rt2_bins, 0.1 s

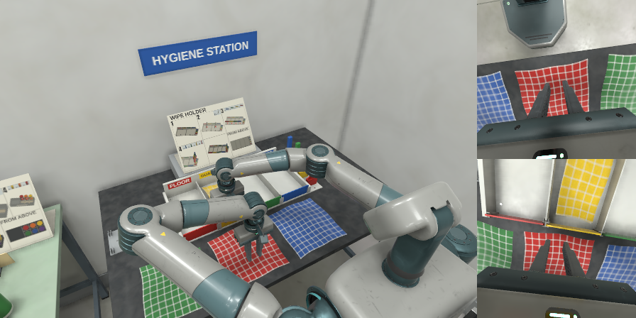R 644 141 95, 0 0 -100, 3 -100 0, 31. L 438 136 94, 0 0 -100, -2 100 0, 31. Base. Camera -88 419 982, 73 -33 -60, -44 -90 -4

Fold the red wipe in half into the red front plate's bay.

0 126 126 121 127 128 128 174 126 126 120 128 129 129 173 128 128 128
